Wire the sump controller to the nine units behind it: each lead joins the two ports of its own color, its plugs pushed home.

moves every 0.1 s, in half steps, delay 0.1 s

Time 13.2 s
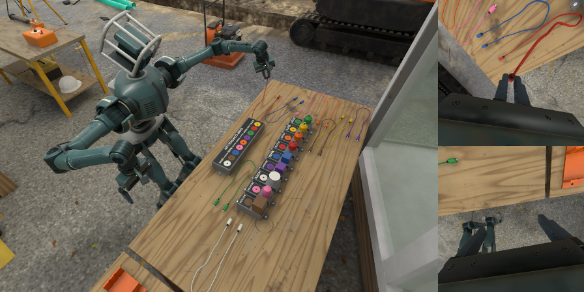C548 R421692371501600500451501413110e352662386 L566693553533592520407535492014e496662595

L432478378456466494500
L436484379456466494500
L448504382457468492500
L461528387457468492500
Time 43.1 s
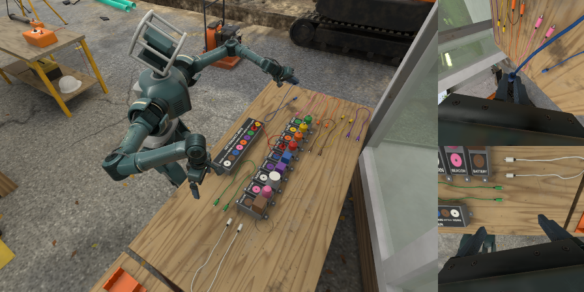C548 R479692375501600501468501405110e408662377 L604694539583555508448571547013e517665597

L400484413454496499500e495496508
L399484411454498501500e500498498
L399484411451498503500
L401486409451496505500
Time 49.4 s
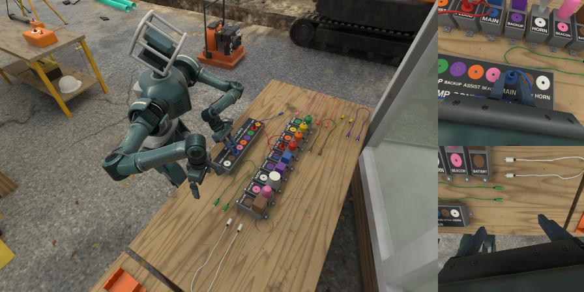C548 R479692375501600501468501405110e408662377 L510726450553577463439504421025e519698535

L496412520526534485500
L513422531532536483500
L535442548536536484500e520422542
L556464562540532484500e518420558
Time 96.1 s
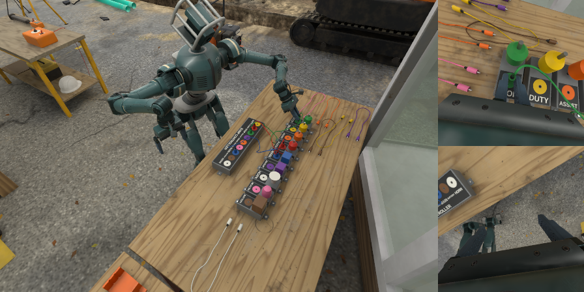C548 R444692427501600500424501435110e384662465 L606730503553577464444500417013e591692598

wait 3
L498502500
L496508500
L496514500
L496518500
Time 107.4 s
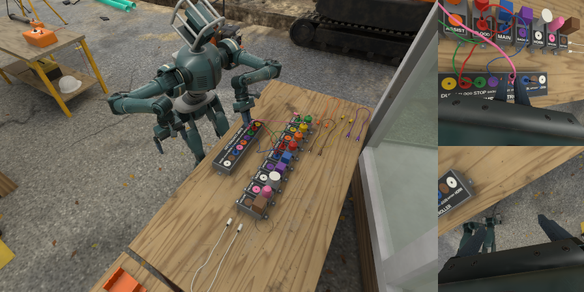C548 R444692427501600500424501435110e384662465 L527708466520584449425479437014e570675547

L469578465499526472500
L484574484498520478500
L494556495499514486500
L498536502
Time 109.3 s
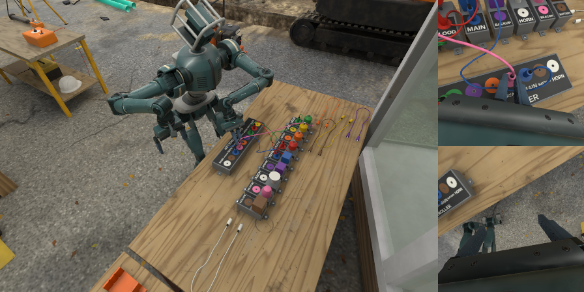C548 R444692427501600500424501435110e384662465 L517729460528577443410500456014e561682539

L498516500
L498518500500500500500
L500522500
L500526500
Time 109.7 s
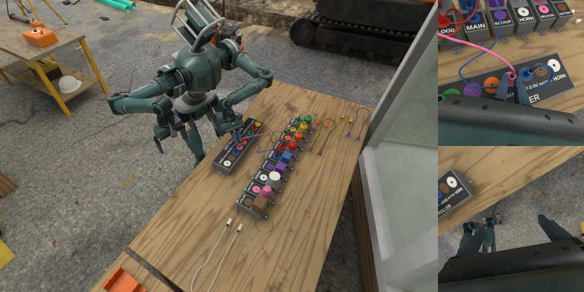C548 R444692427501600500424501435110e384662465 L516730460529576442410500456014e560684539

L500530500
L500528500
L500534500
L500538500
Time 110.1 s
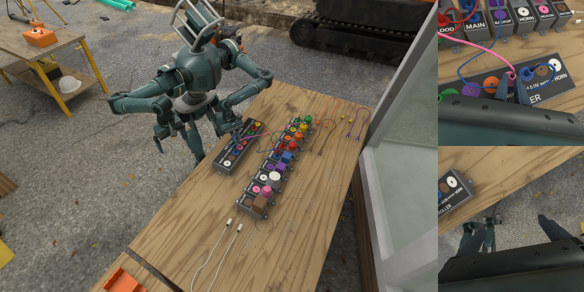C548 R444692427501600500424501435110e384662465 L516731460529575440410500456014e560685539

hold
hold
hold
L500524500
L498514500
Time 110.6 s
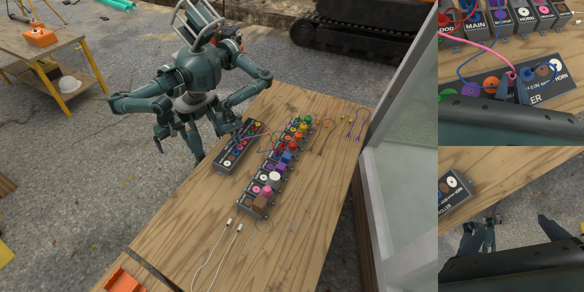C548 R444692427501600500424501435110e384662465 L516732460530574440410500455014e560685539

L498508500
L498502500
hold
hold
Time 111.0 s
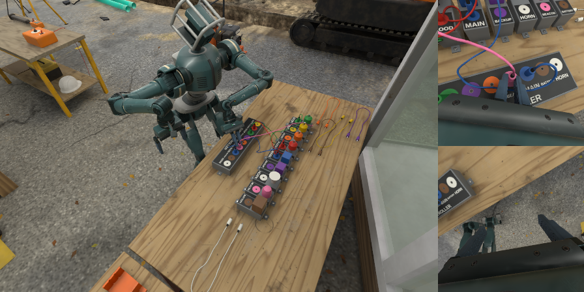C548 R444692427501600500424501435110e384662465 L516732460529576442410500456014e560685539

L498498500
L498496500
hold
hold
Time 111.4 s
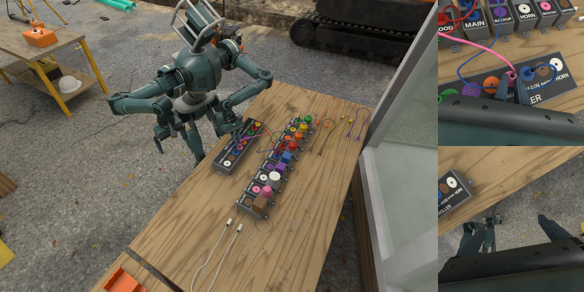C548 R444692427501600500424501435110e384662465 L517732459528577443410500456014e560685539

L500500500
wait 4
L500500500500500500511
hold
hold
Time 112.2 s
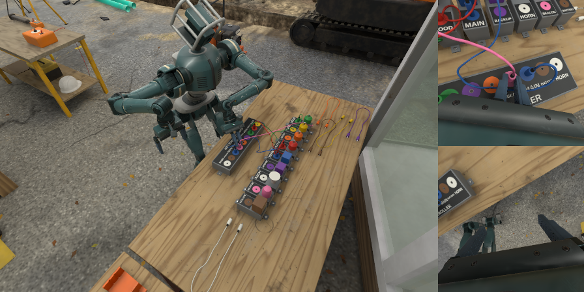C548 R444692427501600500424501435110e384662465 L516732459528577443410500456019e560685539

hold
L498492502
L495478506500504500500
L493454511498510498500
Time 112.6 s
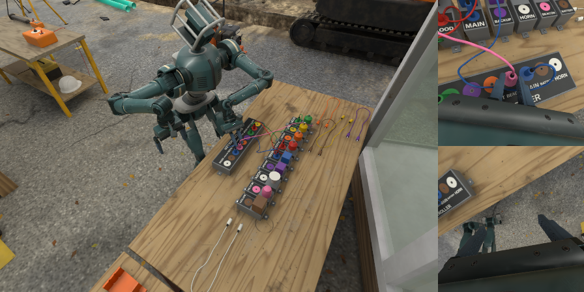C548 R444692427501600500424501435110e384662465 L516731460528577443410500456025e560685539

L492426515498516496500
L500410522501524492500
L517412528503528488500e535444530
L544428537508526485500e544446543
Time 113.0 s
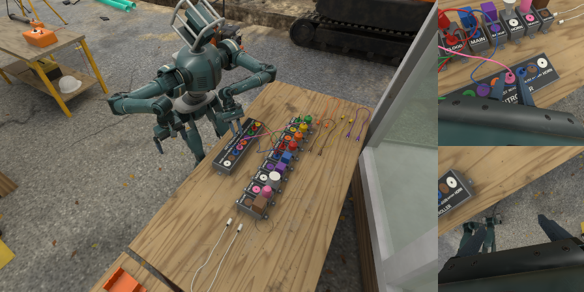C548 R444692427501600500424501435110e384662465 L516715464523575438405505470025e564677542

L574454546514522483500e556458560
L597476554520516484500
L612492560524512484500
L618504562526508485500
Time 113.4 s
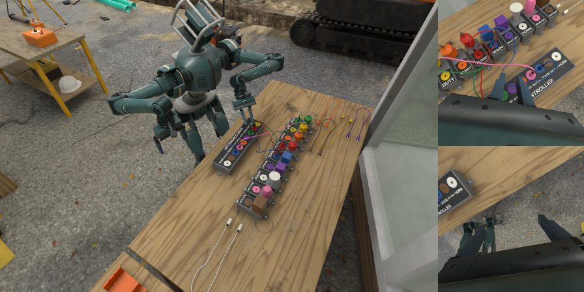C548 R444692427501600500424501435110e384662465 L534706474524579443403520485025e575668554

L618508562528506487500e543492575
L618510562529504491500e535490572
L618512562529502495500e529494569
L618512562528500497500e525500567
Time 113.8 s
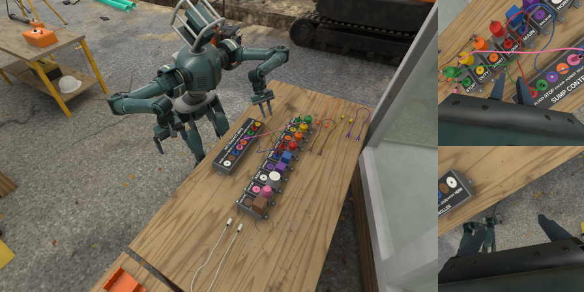C548 R444692427501600500424501435110e384662465 L560708487530586459405531495025e585667571

L618512562528498501500e520504560
L616512562528498505500e515500554
L614514562525496509500
L612516560523494512500
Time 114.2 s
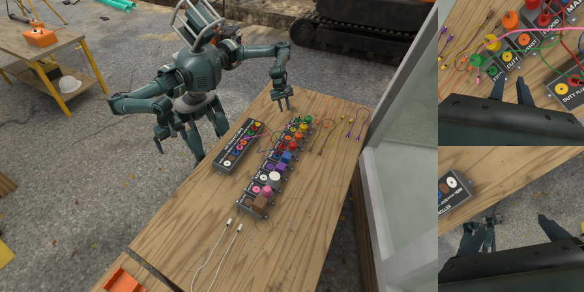C548 R444692427501600500424501435110e384662465 L586710500529593478405530500025e590667585

L609526557520492518500
L603538555516490522500
L599552552513490526500
L590556545511490525500
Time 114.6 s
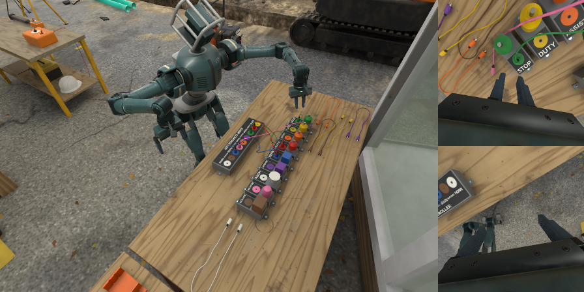C548 R444692427501600500424501435110e384662465 L607716511519598492402518498025e592670591

L575554538508490523500e499520486
L557542530504490517500e497512490
L536528520501494508500
L519514510500498504500
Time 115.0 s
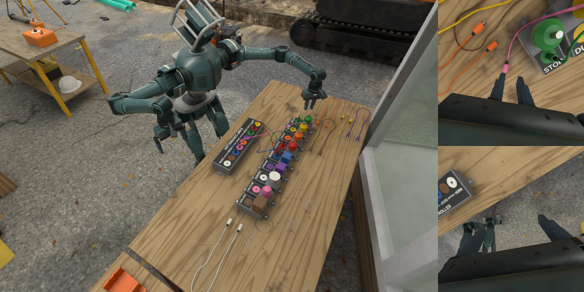C548 R444692427501600500424501435110e384662465 L625728520501600500400501490025e592675590

L508504503
hold
hold
hold
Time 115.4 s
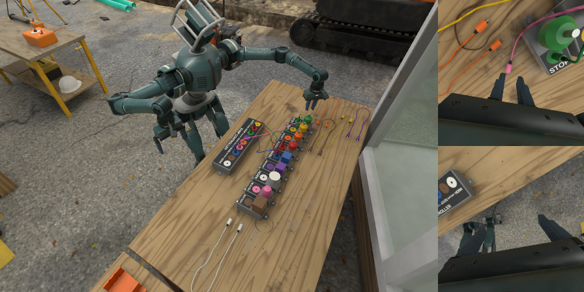C548 R444692427501600500424501435110e384662465 L626729521499600500400499490025e592676589

L502514500
L504530500
L506550501502502498500
L506564501
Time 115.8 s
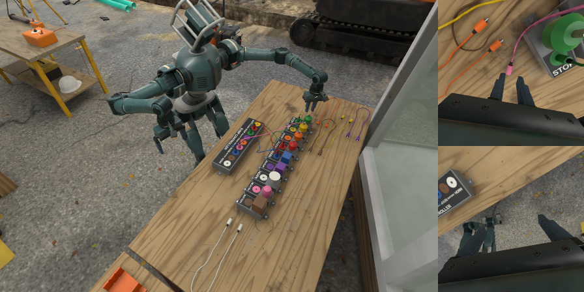C548 R444692427501600500424501435110e384662465 L627732521500600499400500490025e591677589

L504564500
L504554502
L502538502
L502522500
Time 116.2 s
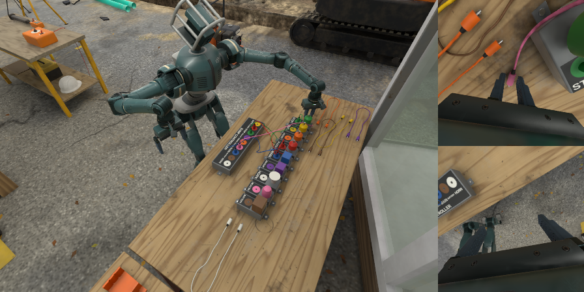C548 R444692427501600500424501435110e384662465 L628746521500600500400500491025e591683588

L500508500
L500502500
hold
hold
L496500500500500500475
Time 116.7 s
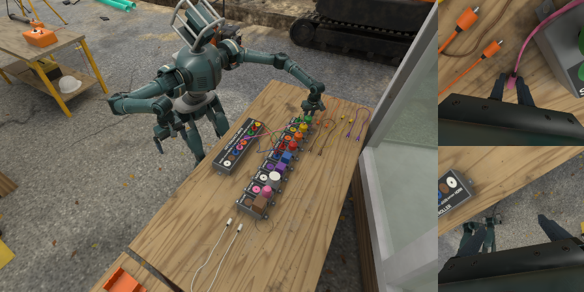C548 R444692427501600500424501435110e384662465 L628748521500600500400500491025e591684587

L494500499
hold
hold
hold
